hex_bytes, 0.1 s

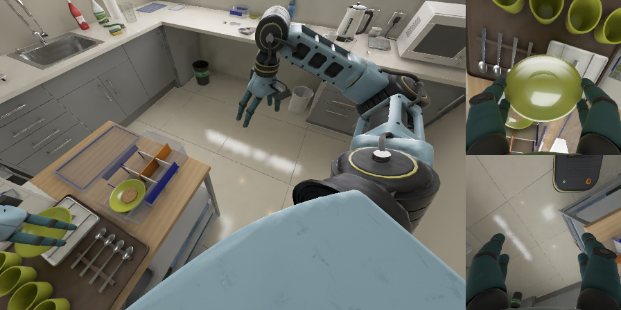R 85 347 400, 0 100 0, -83 0 -55, 112, tips 19 -66 131, 19 66 131, -19 66 131, -19 -66 131. L -488 441 62, 0 100 -1, -98 0 20, 109, tips 19 63 131, 19 -62 132, -19 -62 132, -19 63 132. Base. Camera 578, 0 83 55, 100 0 0

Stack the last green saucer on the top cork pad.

8008008008008008000008008008008008008008008008008008008006BD75B8077FB80287128480080080080080080080080080080081A7F9800800800
